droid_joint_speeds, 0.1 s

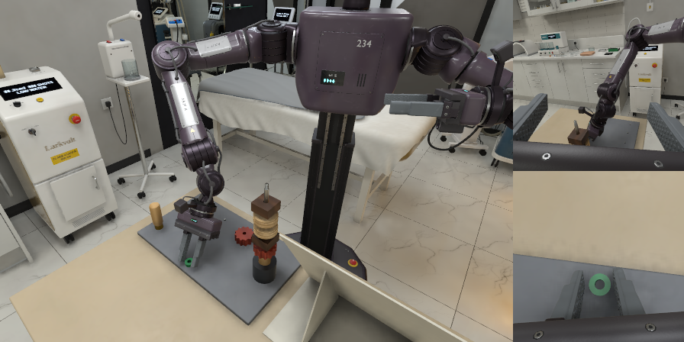R joints 81 59 -121 98 -24 -35 -51, 546 -327 831, 56 -13 -82, -22 -98 0, 31. L joints 43 62 -29 114 -43 47 -124, 449 83 1259, -4 -100 -7, -98 6 -21, 110. Torso joints 786. Base. Camera 1015 -24 1448, -81 -21 -54, -26 97 1

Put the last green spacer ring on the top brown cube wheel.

[0.00, 0.00, 0.00, 0.00, 0.00, 0.00, 0.00, 1.00, 0.00, 0.00, 0.00, 0.00, 0.00, 0.00, 0.00, 0.00, 0.000, 0.000, 0.000, 0.00]
